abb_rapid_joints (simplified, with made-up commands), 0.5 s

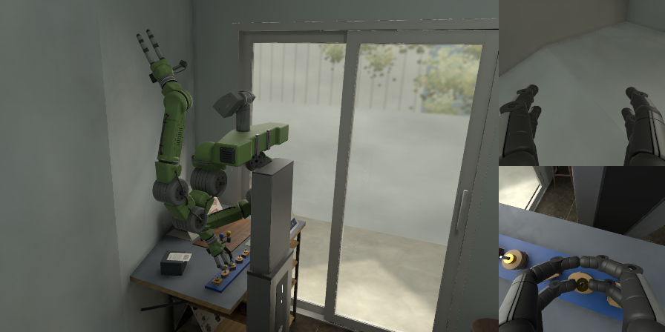R joints -47 -60 90 47 66 -135 -11, 126 -54 75, -52 -18 -83, -32 95 -1, 0, tips 18 -9 130, 18 4 130, -18 16 130, -18 -16 130. L joints 85 47 86 63 -99 51 -135, 262 287 1102, 66 -31 68, 26 -76 -60, 126, tips 18 74 147, 18 -74 147, -18 -74 147, -18 74 147. Torso joints 816. Base. Camera -709 1454 1099, 42 -86 -28, -90 -44 2
T_ROB_R: MoveAbsJ [-46.7,-59.9,89.5,47.1,66.3,-135.4,-10.5], v10, fine, tool0;
T_ROB_R: g_MoveTo 0.0;
T_ROB_R: Set_thumb [18.4,-8.7,130.2];
T_ROB_R: Set_index [18.4,4.2,130.3];
T_ROB_R: Set_middle [-18.4,15.9,130.1];
T_ROB_R: Set_ring [-18.4,-15.5,130.3];
T_ROB_L: MoveAbsJ [85.0,46.9,86.5,63.3,-99.5,50.8,-135.2], v10, fine, tool0;
T_ROB_L: g_MoveTo 126.1;
T_ROB_L: Set_thumb [18.4,74.0,146.6];
T_ROB_L: Set_index [18.4,-73.9,146.6];
T_ROB_L: Set_middle [-18.4,-73.9,146.6];
T_ROB_L: Set_ring [-18.4,74.0,146.6];
Set_torso [816.4];
Set_base [0.0,0.0,0.0];

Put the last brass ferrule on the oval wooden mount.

T_ROB_R: MoveAbsJ [-45.7,-58.9,88.3,46.7,66.0,-135.0,-11.7], v10, fine, tool0;
T_ROB_R: Set_thumb [18.4,-7.1,129.4];
T_ROB_R: Set_index [18.4,1.4,128.9];
T_ROB_R: Set_middle [-18.4,12.7,129.0];
T_ROB_R: Set_ring [-18.4,-12.3,129.2];
T_ROB_L: Set_index [18.4,-74.1,146.5];
T_ROB_L: Set_middle [-18.4,-74.1,146.5];
T_ROB_L: Set_ring [-18.4,74.1,146.5];
Set_base [-0.1,0.1,0.0];
